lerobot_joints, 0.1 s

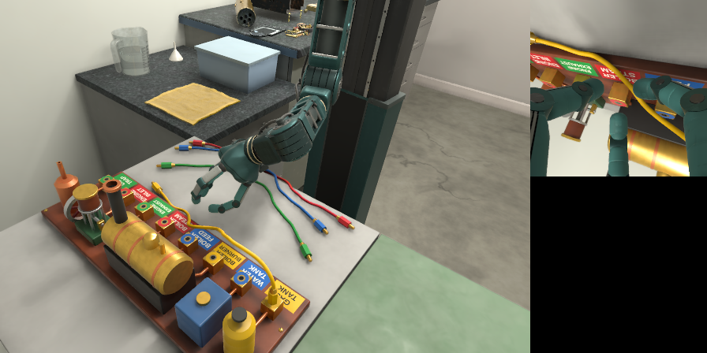R joints -25 2 94 -55 -107 -30, 460 -10 72, 58 -34 -74, 52 86 2, 33, tips 0 -25 152, 21 12 152, -22 13 152. Torso joints 833. Base. Camera 806 468 581, -59 -53 -61, -69 72 5
{"j1.pos": -24.5, "j2.pos": 1.8, "j3.pos": 94.3, "j4.pos": -54.9, "j5.pos": -106.8, "j6.pos": -29.7, "grip.pos": 22, "thumb_x.pos": 0.0, "thumb_y.pos": -24.7, "thumb_z.pos": 152.4, "index_x.pos": 21.3, "index_y.pos": 12.3, "index_z.pos": 152.2, "middle_x.pos": -21.9, "middle_y.pos": 12.6, "middle_z.pos": 152.1, "t1.pos": 832.7, "forward.pos": 0.0, "left.pos": 0.0, "turn_left.pos": 0.0}

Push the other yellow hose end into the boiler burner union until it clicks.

{"j1.pos": -20.6, "j2.pos": 1.5, "j3.pos": 92.7, "j4.pos": -60.9, "j5.pos": -102.7, "j6.pos": -39.4, "grip.pos": 22, "thumb_x.pos": 0.0, "thumb_y.pos": -25.1, "thumb_z.pos": 152.3, "index_x.pos": 21.8, "index_y.pos": 12.5, "index_z.pos": 152.7, "middle_x.pos": -21.5, "middle_y.pos": 12.7, "middle_z.pos": 152.0, "t1.pos": 832.7, "forward.pos": 0.0, "left.pos": 0.0, "turn_left.pos": 0.0}
